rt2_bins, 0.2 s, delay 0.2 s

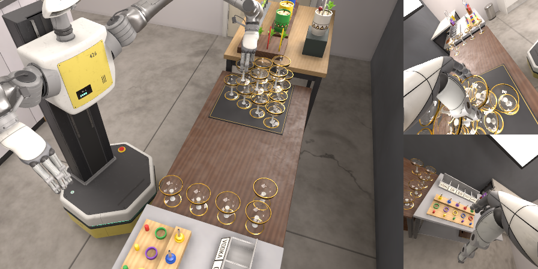R 496 -415 402, 0 0 -100, 100 0 0, 104, tips 9 -10 133, 25 112 135, 7 113 135, -11 113 131. L 533 555 209, 0 -1 -100, -45 89 -1, 79, tips 11 -3 134, 26 -98 136, 7 -99 135, -11 -47 60. Base. Camera 1093 -597 1043, -40 57 -72, 82 57 0

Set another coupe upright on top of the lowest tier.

0 128 128 128 128 128 128 0 128 128 128 128 128 128 128 128 128 128 128 128 128 128 127 128 128 128 54 128 129 128 128 127 128 128 127 128 128 128 128 128 128 128
